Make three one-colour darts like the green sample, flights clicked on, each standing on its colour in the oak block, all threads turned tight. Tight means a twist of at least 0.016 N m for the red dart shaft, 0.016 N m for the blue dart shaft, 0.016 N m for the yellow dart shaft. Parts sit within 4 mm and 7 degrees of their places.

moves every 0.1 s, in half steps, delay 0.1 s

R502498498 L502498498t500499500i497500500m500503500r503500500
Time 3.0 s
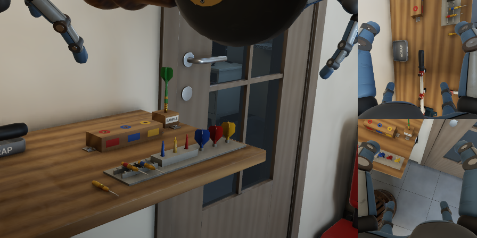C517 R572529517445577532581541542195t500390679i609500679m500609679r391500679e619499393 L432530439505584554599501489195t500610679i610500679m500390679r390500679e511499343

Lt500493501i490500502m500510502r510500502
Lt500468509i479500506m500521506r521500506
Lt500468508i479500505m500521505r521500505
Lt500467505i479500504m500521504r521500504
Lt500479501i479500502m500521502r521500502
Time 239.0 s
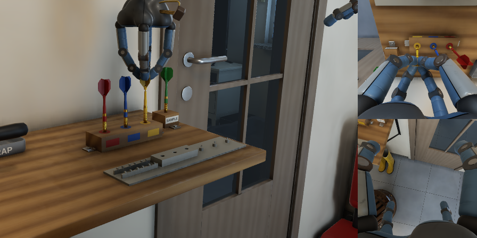C517 R609529533449577538585540533195t500390679i609500679m500609679r391500679e643499404 L480553521502600500500500400002t500511677i511500678m500490678r489500678e494474417

L504514498500500502500
L504516496
L502520494
L502524494498500500500e496492508
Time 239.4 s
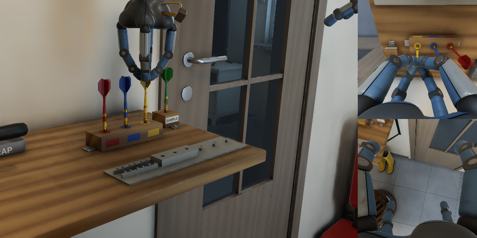C517 R609529533449577538585541533195t500390679i609500679m500609679r391500679e643499404 L480553521500600501500501400002t500511677i511500677m500490678r489500678e495474417

L502522496i472500480m500529479r530500479
L502526494
hold
hold
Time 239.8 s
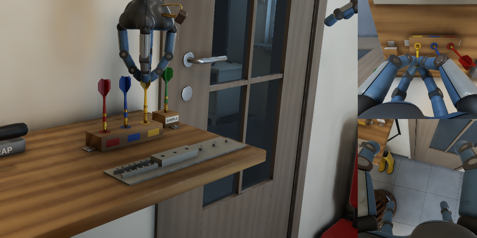C517 R609529533449577538585541533195t500390679i609500679m500609679r391500679e643499404 L480554521500600500500500400001t500511677i511500677m500490678r490500678e494473418

L504522492
L502516492
L502508492
L502500492
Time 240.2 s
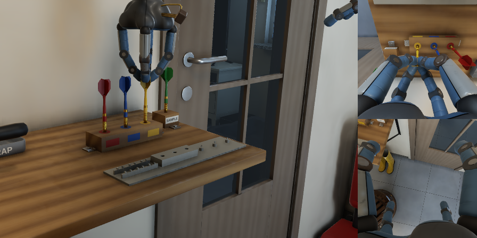C517 R609529533449577538585541533195t500390679i609500679m500609679r391500679e643499405 L480554521500600500500500400002t500511677i511500677m500490678r490500678e494473418

L502494494
L502490496
hold
hold
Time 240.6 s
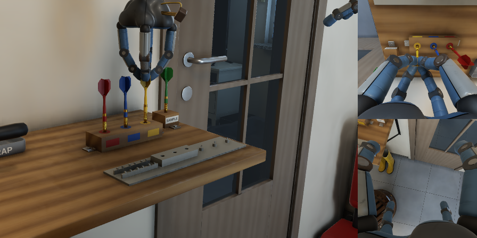C517 R609529533449577538585540533195t500390679i609500679m500609679r391500679e643499404 L480553521500600500500500400002t500511677i511500677m500490678r489500678e494473417

L502498496r530500478
hold
Lt500486491i478500485m500522485r523500484
L500504498t500495497i492500495m500508495r508500495
L500506496t500501500i501500500m500499500r499500500
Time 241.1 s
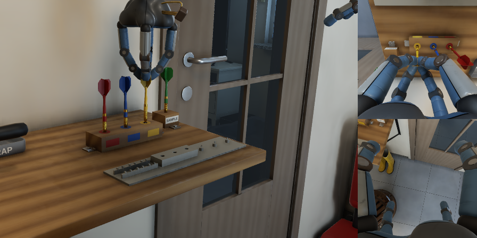C517 R609529533449577538585540533195t500390679i609500679m500609679r391500679e643499404 L481553521500600500500500400002t500511677i511500677m500490678r489500678e494473417

Lt500501500i501500500m500499500r499500500
Lt500502500i501500500m500499500r499500500
L502498498i502500500m500498500r498500500
Lt500505500i505500500m500494500r494500500
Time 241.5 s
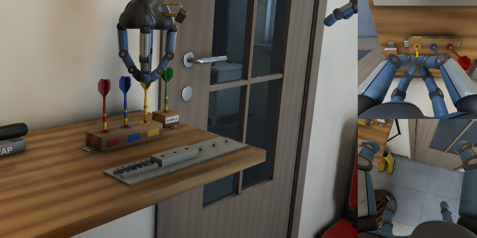C517 R609529533449577538585540533195t500390679i609500679m500609679r391500679e643499404 L481554520500600500500500400007t500514678i513500678m500487678r487500678e494473417

Lt500506500i507500500m500492500r492500500
Lt500505501i506500501
Lt500502501i503500501m500497501r497500501
Le510500506
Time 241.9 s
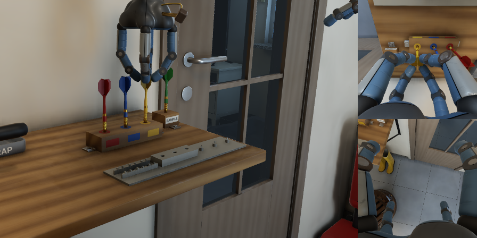C517 R609529533449577538585540533195t500390679i609500679m500609679r391500679e643499404 L481554521500600500500500400020t500520678i519500678m500480678r480500678e494473417

Le520504508
Le522504510
Le522502510
Le522502510
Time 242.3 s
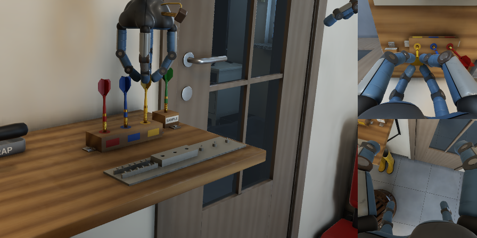C517 R609529533449577538585540533195t500390679i609500679m500609679r391500679e643499404 L481554521500600500500500400020t500520679i520500679m500480679r480500679e498475418

Lt500501500i501500500m500499500e522502510
L500494498t500506500i506500500m500494500r494500500
L500484498t500512500i512500500m500488500r488500500
L500472494502500502500t500516500i516500500m500484500r484500500
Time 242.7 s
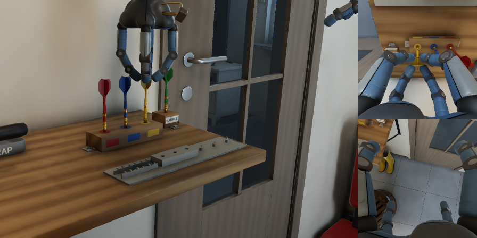C517 R609529533449577538585540533195t500390679i609500679m500609679r391500679e643499404 L481553521500600500500500400026t500523679i523500678m500477679r477500679e502476418

L502462490504500504500t500514500i515500500m500485500r485500500
L506462482508500510500
L512468474514500514500
L518476464520500518500
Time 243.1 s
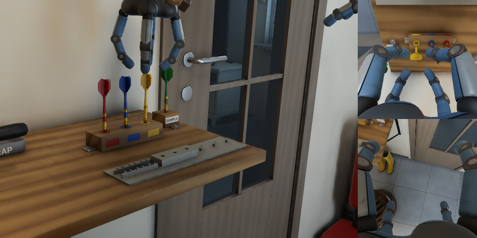C517 R609529533449577538585541533195t500390679i609500679m500609679r391500679e643499404 L481546518495600505500505400058t500539679i539500678m500461679r461500679e503479414

L519482458522500522500
L519486458524500524500
L521486458524500526500
L521488458524500526500
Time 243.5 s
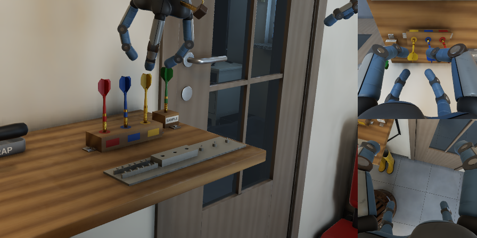C517 R609529533449577538585541533195t500390679i609500679m500609679r391500679e643499404 L485541510477594524497524403060t500540679i540500678m500460679r460500679e516493391

L521488458524500526500
L519486458524500526500
L519486458524500524500
L519488458526498524500
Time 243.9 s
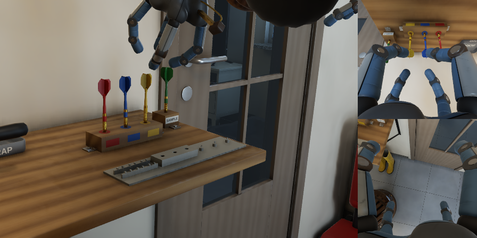C517 R609529533449577538585541533195t500390679i609500679m500609679r391500679e643499404 L488538503463585538492538408060t500540679i540500678m500460679r460500679e528498377

L519488458526498526500
L519488458524500526500
L519488460524500524500
L516492468520500520500
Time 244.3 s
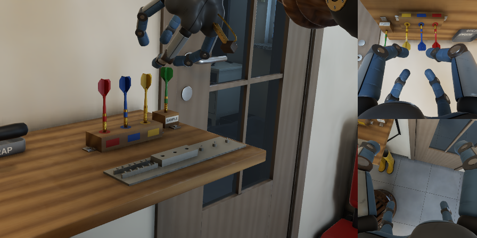C517 R609529533449577538585541533195t500390679i609500679m500609679r391500679e643499405 L491535494449569551484551416060t500540679i540500678m500460679r460500679e546499359

L510494478514500516500
L504496488
L502500494504500504500
hold
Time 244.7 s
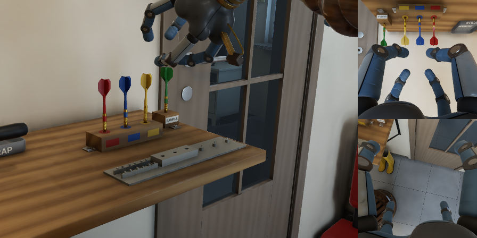C517 R609529533449577538585541533195t500390679i609500679m500609679r391500679e643499405 L493533491443559557479557420060t500540679i540500678m500460679r460500679e554498349

hold
hold
hold
hold
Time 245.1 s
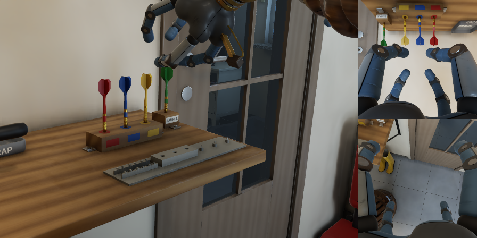C517 R609529533449577538585541533195t500390679i609500679m500609679r391500679e643499405 L493533491443559557479557421060t500540679i540500678m500460679r460500679e555498348

hold
hold
hold
hold
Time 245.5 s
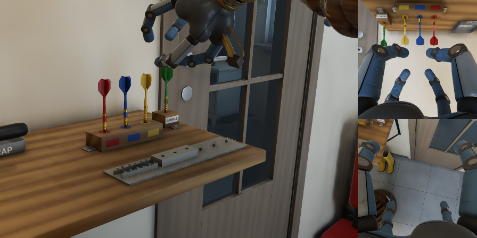C517 R609529533449577538585541533195t500390679i609500679m500609679r391500679e643499405 L493533491443558557479557421060t500540679i540500678m500460679r460500679e555498348

done
